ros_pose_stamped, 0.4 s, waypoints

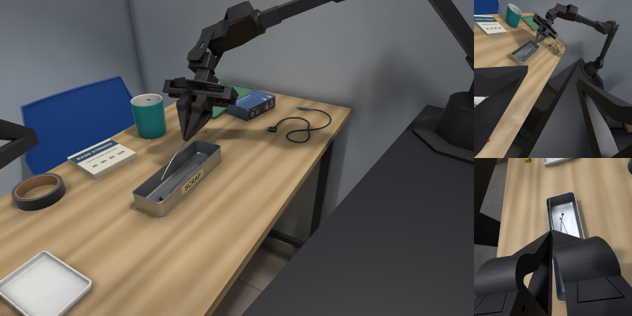R 478 -74 109, -24 65 -72, 95 30 -4, 2. L 303 246 293, 26 -90 -36, -82 -40 41, 66. Camera 44 279 415, 55 -63 -55, -76 -65 -1
right_pose: {position: {x: 0.4782, y: -0.0739, z: 0.1092}, orientation: {x: -0.555, y: -0.743, z: -0.206, w: 0.313}}
right_gripper: {position: 0.0017}
left_pose: {position: {x: 0.3031, y: 0.2459, z: 0.2933}, orientation: {x: 0.753, y: -0.336, z: 0.363, w: 0.433}}
left_gripper: {position: 0.0660}

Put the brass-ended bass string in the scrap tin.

right_pose: {position: {x: 0.4897, y: -0.0666, z: 0.0924}, orientation: {x: -0.561, y: -0.736, z: -0.211, w: 0.314}}
right_gripper: {position: 0.0012}
left_pose: {position: {x: 0.3028, y: 0.2458, z: 0.2934}, orientation: {x: 0.754, y: -0.336, z: 0.363, w: 0.433}}
